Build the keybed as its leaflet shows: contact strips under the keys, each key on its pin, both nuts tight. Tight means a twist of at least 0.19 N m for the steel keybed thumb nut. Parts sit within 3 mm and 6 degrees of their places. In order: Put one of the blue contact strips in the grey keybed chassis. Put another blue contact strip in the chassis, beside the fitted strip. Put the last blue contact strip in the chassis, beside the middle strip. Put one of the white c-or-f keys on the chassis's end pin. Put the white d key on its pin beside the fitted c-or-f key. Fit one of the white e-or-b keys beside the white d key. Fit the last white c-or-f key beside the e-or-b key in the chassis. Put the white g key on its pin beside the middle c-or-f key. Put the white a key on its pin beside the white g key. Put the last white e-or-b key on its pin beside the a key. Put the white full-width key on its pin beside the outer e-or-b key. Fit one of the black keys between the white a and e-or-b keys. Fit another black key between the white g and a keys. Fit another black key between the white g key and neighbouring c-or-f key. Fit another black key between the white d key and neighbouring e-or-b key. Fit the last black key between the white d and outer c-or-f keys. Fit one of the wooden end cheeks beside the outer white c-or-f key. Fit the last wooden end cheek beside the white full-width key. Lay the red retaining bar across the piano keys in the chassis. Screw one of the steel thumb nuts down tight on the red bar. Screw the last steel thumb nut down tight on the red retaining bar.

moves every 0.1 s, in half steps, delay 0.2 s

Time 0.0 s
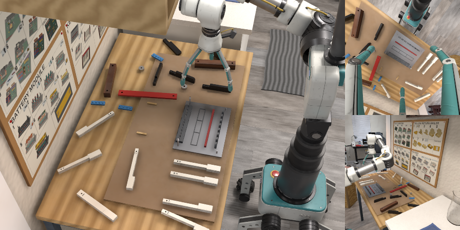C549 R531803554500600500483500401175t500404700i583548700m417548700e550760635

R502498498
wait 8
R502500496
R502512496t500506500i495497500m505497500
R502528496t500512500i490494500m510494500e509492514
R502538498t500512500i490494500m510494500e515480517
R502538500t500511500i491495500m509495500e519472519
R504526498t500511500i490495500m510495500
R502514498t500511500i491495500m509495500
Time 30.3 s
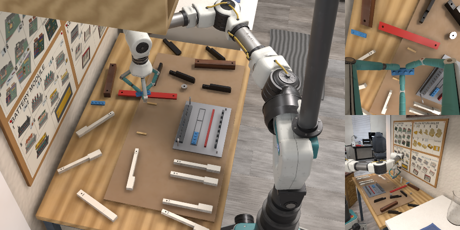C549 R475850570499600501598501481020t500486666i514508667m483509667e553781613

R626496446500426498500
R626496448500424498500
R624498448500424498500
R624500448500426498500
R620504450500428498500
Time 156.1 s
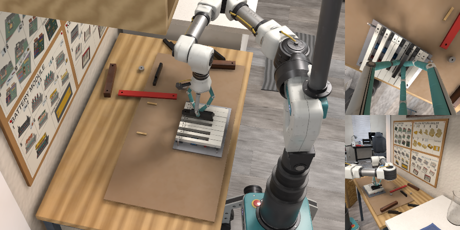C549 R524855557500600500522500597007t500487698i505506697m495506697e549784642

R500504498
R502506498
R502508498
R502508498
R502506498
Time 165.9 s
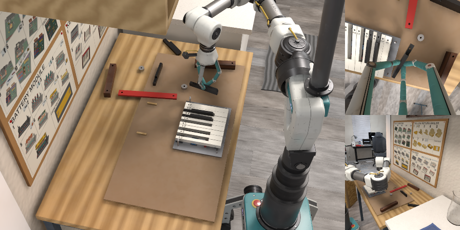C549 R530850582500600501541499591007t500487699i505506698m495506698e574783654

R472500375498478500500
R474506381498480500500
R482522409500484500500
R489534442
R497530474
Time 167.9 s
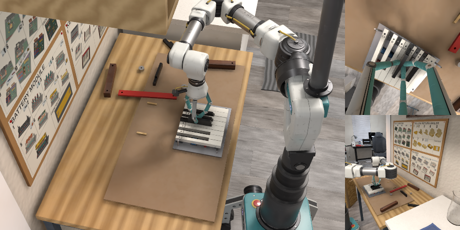C549 R522858551503600498523501597007t500487699i505506698m495506698e543785637

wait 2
R504502498502500504500
R506504498502500506500
R506508496502500506500e504496504
R504508498
R502508498
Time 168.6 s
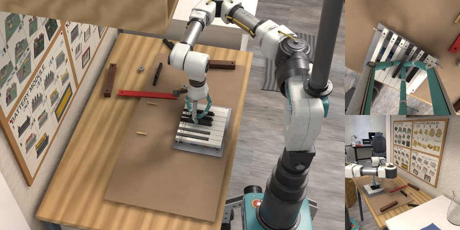C549 R522859551501600499523501597007t500487699i505506698m495506698e543785637

R500506498
Rt500508498i497495498m503495498
R502500498t500501499i504500500m496500500
Rt500496501i510503502m490503502
Rt500495500i511503502m489503502
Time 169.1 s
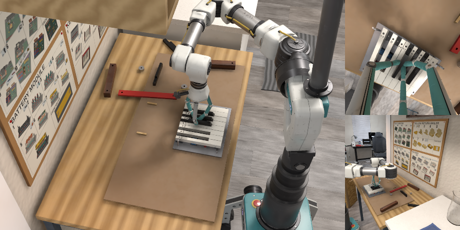C549 R522861551500600499523501597008t500486699i505506698m495506698e543785637

Ri510503502m491503502
Rt500497500i503501500m497501500
Rt500500501
Rt500501500
Ri499500500m501500500
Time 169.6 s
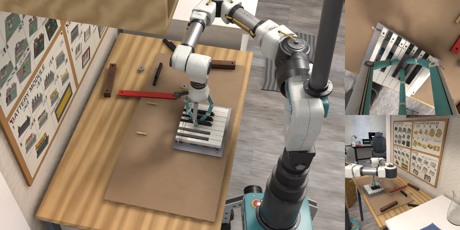C549 R523861551500600499523501597026t500481699i517509699m483509699e543785637

hold
hold
hold
R500476502500496502500
R495454512500490502500t500499500i501500500m499500500
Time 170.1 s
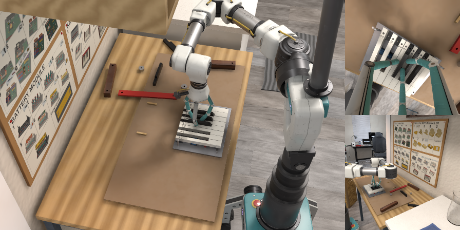C549 R523861551500600499523501597024t500482699i516509699m484509699e543785637

R478444539500474502500
R463452568500458500500t500499500
R449472597502442500500
R441484611500434500500
R438494617502428500500
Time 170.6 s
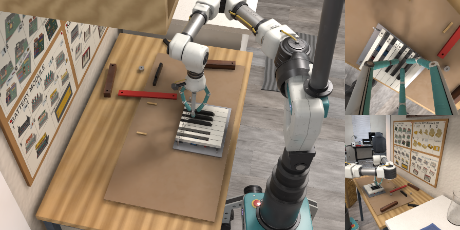C549 R515852563499600499497501600026t500481699i517509699m483509699e551783643

R436498617502428500500e564506535
R436498617502426500500e553502527
R437498615502428502500e547502522
R438498617502426502500e537504516
R438498617502426502500e533504514
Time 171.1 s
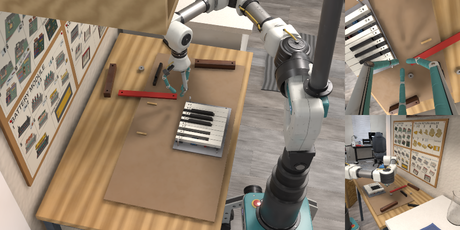C549 R503852586500600499451501587026t500481699i517509699m483509699e564784650

R438498617502426500500
R436496617502428500500
R437498615502428502500
R441500611500430502500
R454516586500444502500
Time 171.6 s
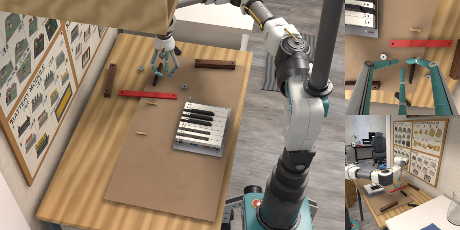C549 R488852612501600499413501550026t500481699i517509699m483509699e568784652

R471528557502462502500
R485526527
R494512508502492502500
hold
hold
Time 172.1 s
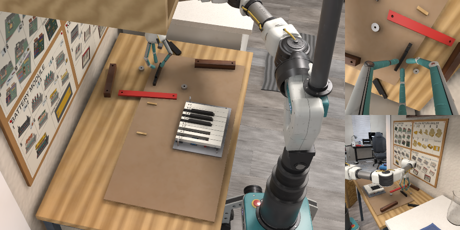C549 R481856625500600499403500524026t500481699i517509699m483509699e567786651

hold
R502512496
R502526496
R504538496
R502540496
R502536496
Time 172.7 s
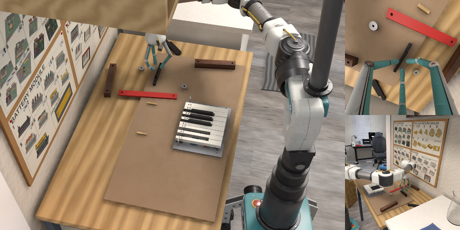C549 R481860624500600500403500524026t500481699i517509699m483509699e567787651

R502530496
R502516498
hold
hold
Rt500502500i498499500m502499500
